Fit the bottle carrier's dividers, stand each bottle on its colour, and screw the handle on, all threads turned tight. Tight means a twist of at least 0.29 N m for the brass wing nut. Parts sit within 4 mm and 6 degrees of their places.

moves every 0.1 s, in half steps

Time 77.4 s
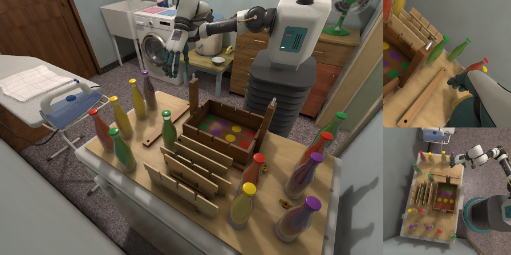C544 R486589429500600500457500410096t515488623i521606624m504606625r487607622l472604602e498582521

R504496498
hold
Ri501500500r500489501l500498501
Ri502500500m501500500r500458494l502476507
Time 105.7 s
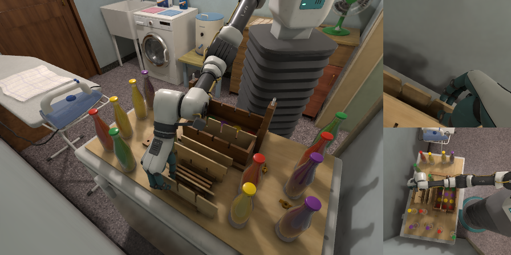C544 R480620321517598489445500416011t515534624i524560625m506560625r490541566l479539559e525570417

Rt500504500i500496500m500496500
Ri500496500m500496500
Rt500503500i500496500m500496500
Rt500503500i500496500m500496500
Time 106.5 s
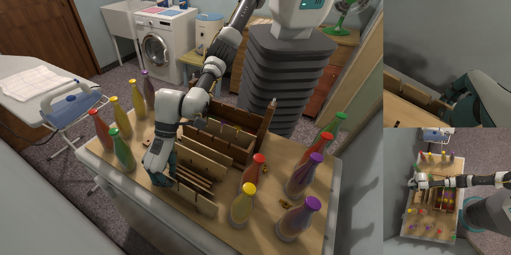C544 R480620321517598489445500416002t515537624i524554625m506554625r490541566l479539559e525571417

Rt506542475i496481490m498481488l501500497
Rt506539476r500500497
Ri495479490m496480488r500500497l501501497
Ri497479489
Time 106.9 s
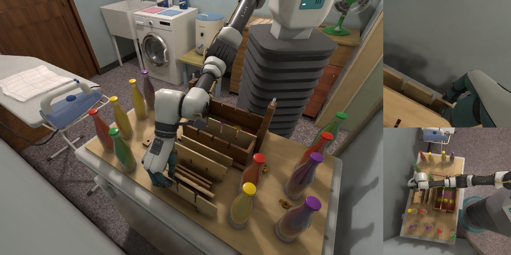C544 R480620321517598489445500416000t515541623i521554625m507554625r490540563l479539557e525571418

Rr500500497l500500498
Ri495479489r500500497l500500498
R502494504
Ri495480490r500501497l500501498
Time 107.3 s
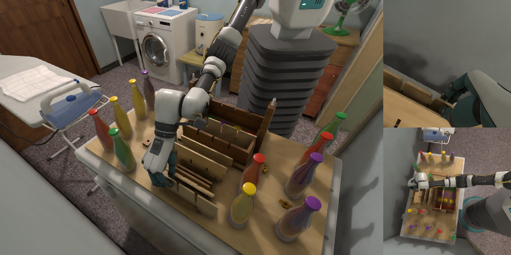C544 R480620321517598489445500416000t515540623i524554625m506554625r490540559l479539553e525571418

hold
hold
R502480504r499501499l500501499
R502464504
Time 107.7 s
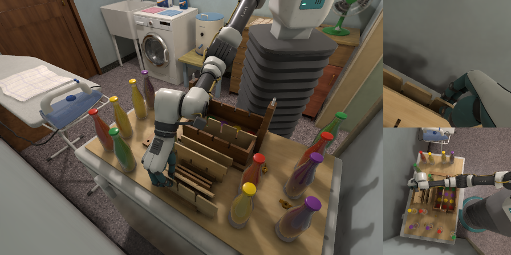C544 R480620321517598489445500416000t515541623i524554625m506554625r490541557l479540552e524571418

R501444502
R504428498i495479489r500501499l500501499
R504408485504500498500
R506400471506498499500
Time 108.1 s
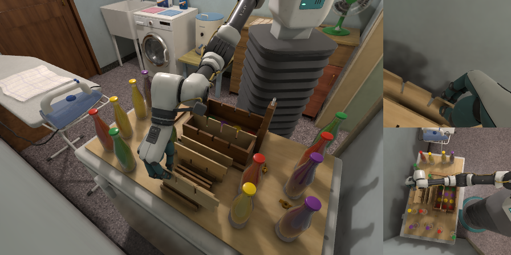C544 R480609321516598489445500416000t515541623i524554625m506554625r490542556l478542551e523568416

R508392465506496499500
R510390473
R505388497499500498500
R502388519495502498500
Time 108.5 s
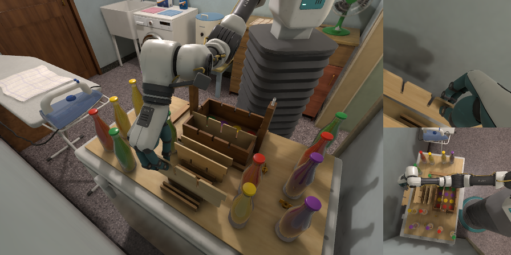C544 R481585314518598493446503416000t515541623i524554625m506554625r490543556l478542551e524557407

R496396533
R496412535496500502500
R498432528496500502500
R501458517
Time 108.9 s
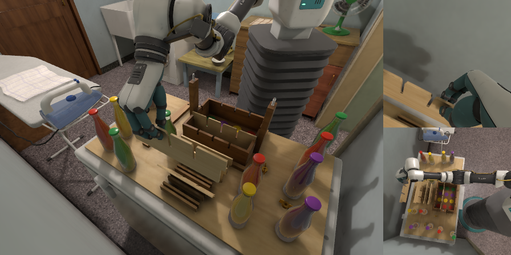C544 R480567320517598489446500416000t515541623i524554625m506554625r490543556l478542551e519555410

R502478508
hold
hold
hold
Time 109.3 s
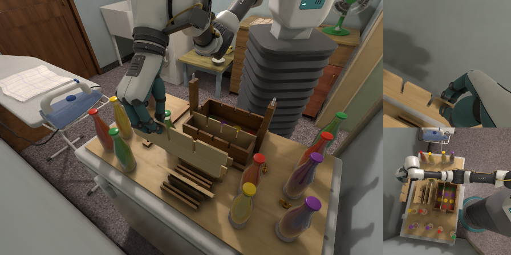C544 R480565321517598489446500416000t515541623i524554625m506554625r490543556l478542551e518555410

B500501499
B497506490
B494516474
B490527457
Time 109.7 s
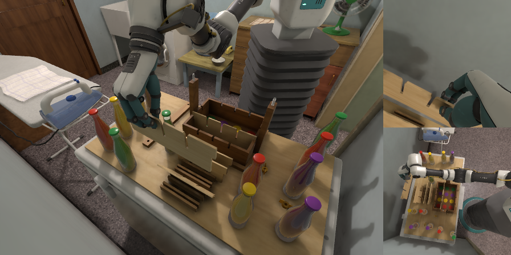C544 R475566329517598489441501419000t515541623i524554625m506554625r490543556l478542551e519555415

B487536444
B485542437
B485541437
B486538441
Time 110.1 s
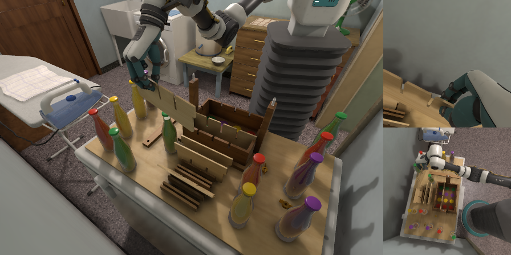C544 R471564363514598485428500431000t515541623i524554625m506554625r490543556l478542551e527555438

Rt507538478r500501500 B489530452
B493520468
hold
hold
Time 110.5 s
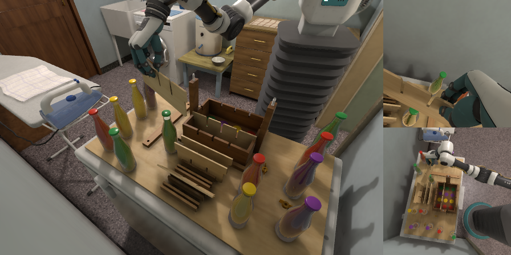C544 R470565377513598484422500437000t516540623i524554625m506554625r490543556l478542551e533554450

hold
hold
hold
R515488504
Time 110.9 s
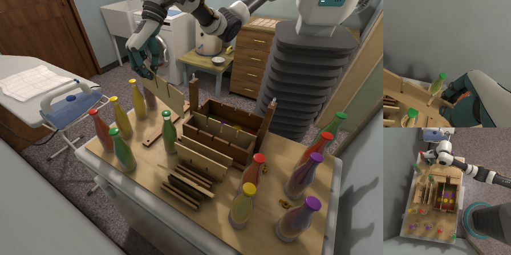C544 R468565376513598484423500437000t516540623i524554625m506554625r490543556l478542551e532555449

hold
hold
hold
hold
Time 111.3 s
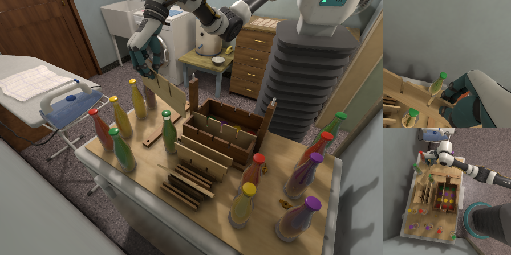C544 R469565376513598485423500437000t516540623i524554625m506554625r490543556l478542551e533555449

hold
R514484507500498500500
R527474511500496500500
R549464519500494500500
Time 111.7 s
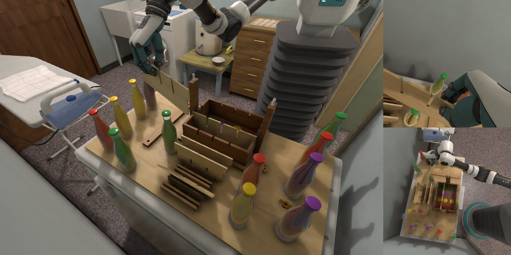C544 R471563377513598485423500436000t516540623i524554625m506554625r490543556l478542551e532555450

R571458529500494500500
R588452536
R598454540502496499500
R606462543504494498500
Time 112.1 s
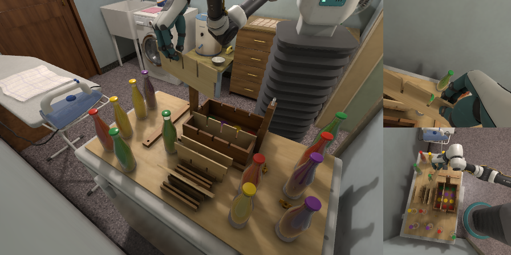C544 R487555383513598485425500433000t516540623i524554625m506554625r490543556l478542551e531561458

R608472542504492498500
R612490540505490496500
R612508540506486495500
R606530538506484495500
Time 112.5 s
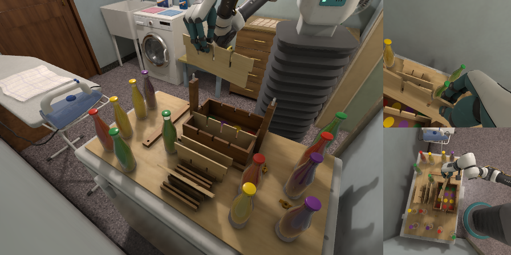C544 R511554393515598490431503428000t516540623i524554625m506554625r490543556l478542551e531566466

R598546534506482493500
R584568523504480494500
R568584512501482497500
R542598496496486502500
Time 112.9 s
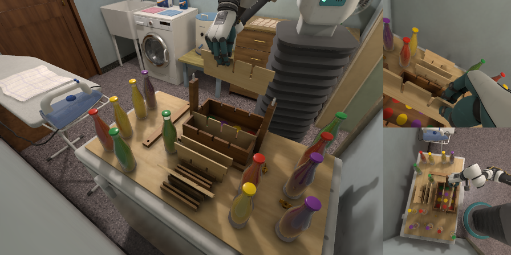C544 R527570397518598493441506420000t516540623i524554625m506554625r490543556l478542551e534574478

R518604483493488503500
R502602477493492503500t506538478i495478488
R496592482495496503500
R497570488496498502500
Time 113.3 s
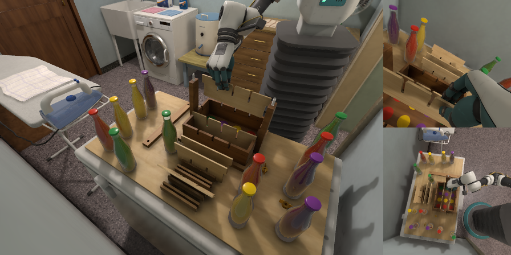C544 R527588393517598490445501417000t515540623i523554625m506553625r490543556l478542551e544585485

R500542496496500502500
R504518498
hold
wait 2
R502498499
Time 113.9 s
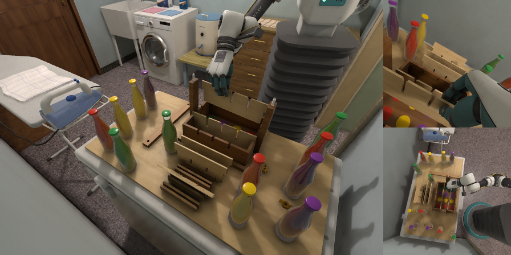C544 R527594393516598489445500417000t515540623i522554625m506553625r490543556l478542551e547588487

R502502499496498500500
R504510498486494498500
R505516497484492499500
R504520500
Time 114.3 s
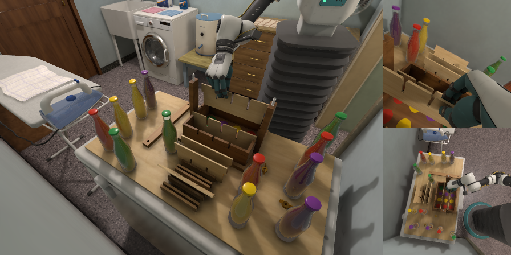C544 R527596392518597483448494415000t515540623i522554625m506553625r490543556l478542551e545586493

R503516501
R499508503
R496502502
R498502501
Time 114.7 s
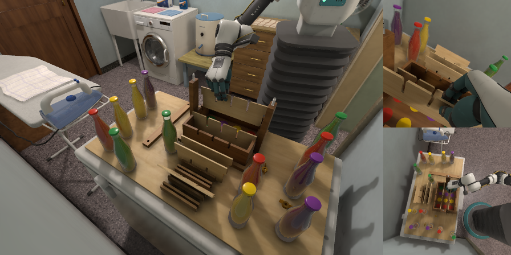C544 R527599393518597482448493415000t515540623i522554625m506553625r490543556l478542551e545586495

R504506498501500502500
R507508497502500504500
R507504497
hold
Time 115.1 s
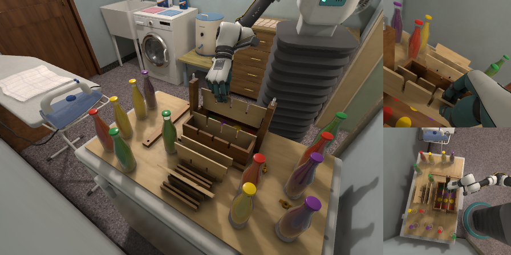C544 R527601392516597483448493415000t515540623i522554625m506553625r490543556l478542551e548588494

hold
R502498499
Rt505537478
hold
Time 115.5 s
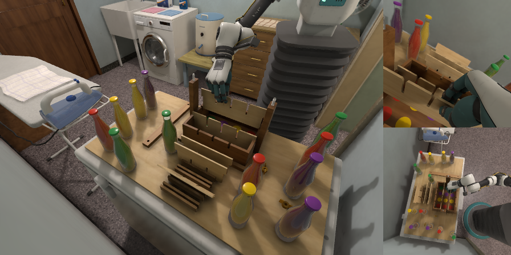C544 R527601392516597483448493415000t515540623i522554625m506553625r490543556l478542551e548588494

hold
R504498498
R503498496
hold
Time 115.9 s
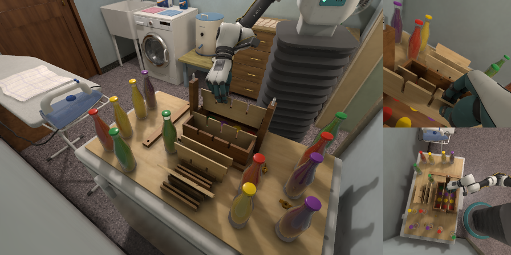C544 R527601392516597482448493415000t515540623i522554625m506553625r490543556l478542551e548588493

hold
hold
R503512501
R504524503503502501500
R504518503
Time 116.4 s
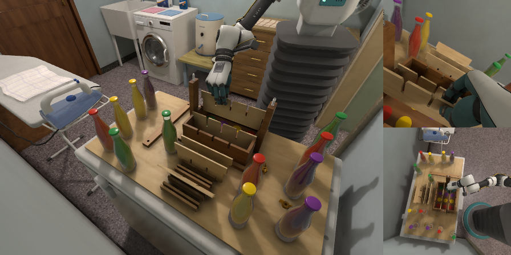C544 R527604392516597483448494415000t515540623i522554625m506553625r490543556l478542551e550590494

R503504501
hold
hold
hold
R501510497497500499500
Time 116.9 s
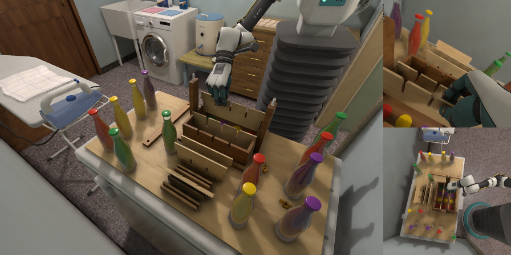C544 R527605392516597483448494415000t515540623i522554625m506553625r490543556l478542551e551590493

R498524496
R499532498
R502532499
R504526500
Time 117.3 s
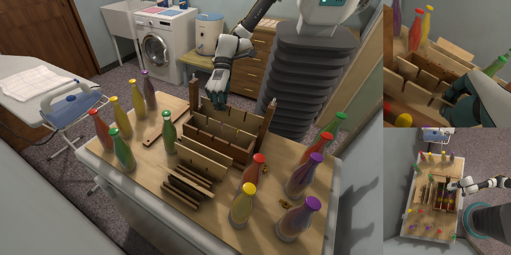C544 R526611392516597482448494415000t515540623i522554625m506553625r490543556l478542551e553592494

R504518498
R501508497
R498504496500502500500
R497504493
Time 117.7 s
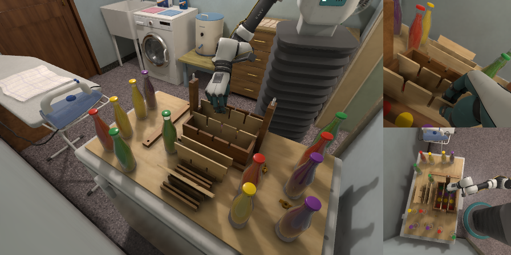C544 R526613392516597482447493415000t515540623i522554625m506553624r490543556l478542551e555592494

R496506491
R499506494
R503502501
R504500503
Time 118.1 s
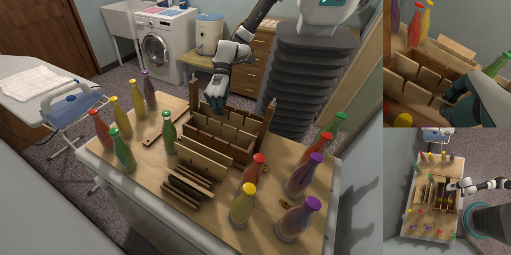C544 R526615391516597482447493416000t515540623i522554625m506553625r490543556l478542551e556593493

hold
hold
R504506500499500503500
R504514500499498503500
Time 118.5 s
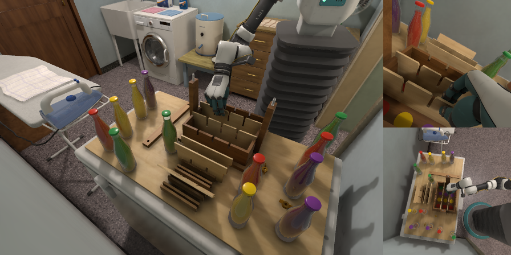C544 R526616391515597482447492416000t515540623i522554625m506553625r490543556l478542551e556593494

R504516500499498503500
R502510499
hold
hold
Rt503529486i497483492m499485492
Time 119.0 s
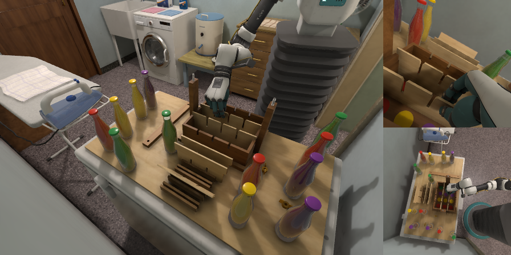C544 R526618391515597481448492415000t515540623i522554625m506553625r490543556l478542551e558594494

Rt501510497i499494498m500495498
Rt500499500i499501500m500501500
Rt500497500i497503500m501503500
Rt500496500i500505500m500505500
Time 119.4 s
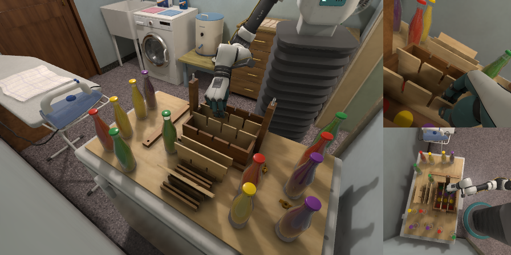C544 R526618391515597481448492415002t515538624i523556625m506555625r490543556l478542551e558594494

Rt500492500i500508500m500508500r500498503l500498504
Ri501507500r500499503l500499503
Rt500496500i501504500r500498507l501498506
Rr500499503
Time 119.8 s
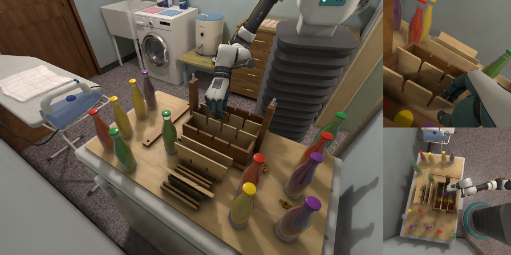C544 R526619391515597482448492415016t515531624i523563625m506562625r490542559l478541553e558594494

Rl500500503
R502494499r500500502l500500502
R502482499r500500503l500500502
R502466499
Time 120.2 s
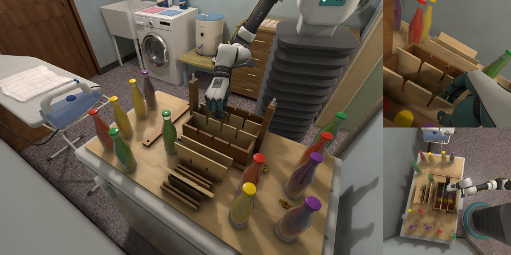C544 R526618391515597482448492415017t515531624i524563625m506563625r490541563l478540558e557594494

R498444490r500500502
R492428477501500497500r500500502l501500501
R478428448505500496500
R463438422506500493500r500499501
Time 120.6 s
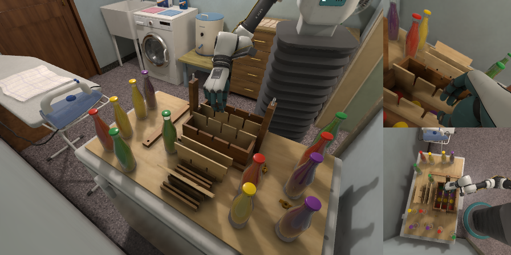C544 R524606387516597483447493415017t515531624i524563625m506563625r490541566l479540559e552591486

R454456402503500492500
R451474395501500493500
R452494394502502495500
R457512399500502496500
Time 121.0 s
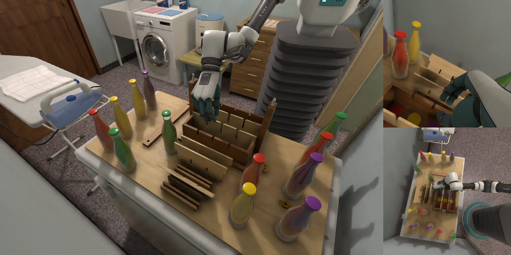C544 R514600366522596485447499415017t515531624i524563625m506563625r490540566l479540559e552584459

R465532411498504496500
R471544430498506496500
R481544456
R492534477
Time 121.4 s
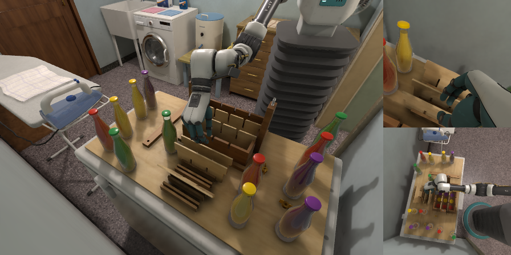C544 R507608350525596484445501416017t515531624i524563625m506563625r490540566l479540559e554574443

R499520494
hold
hold
hold
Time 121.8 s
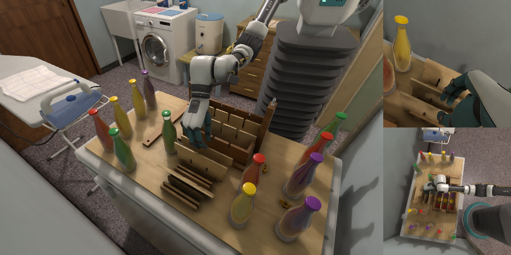C544 R507611349524596484445500417017t515531624i524563625m506563625r490540566l479540559e555574442

R504496503500500500500
hold
R503500505
R504508509
R505520511
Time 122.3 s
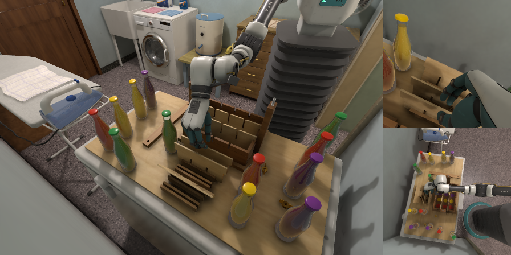C544 R507612350525596484445500417017t515531624i524563625m506563625r490540566l479540559e555575443

R506532508
R504534505
R504528503
R502518499t500504500i500496500m500496500
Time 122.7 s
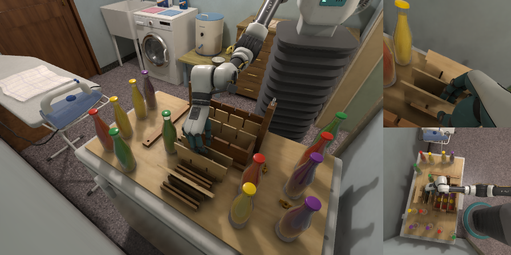C544 R507619351525596484445500416017t515531624i524563625m506563625r490540566l479540559e556576444

R500508496
R497502495i500495500m500496500
Rt500503500i500495500m500496500
Rt500503500i500495500m500497501
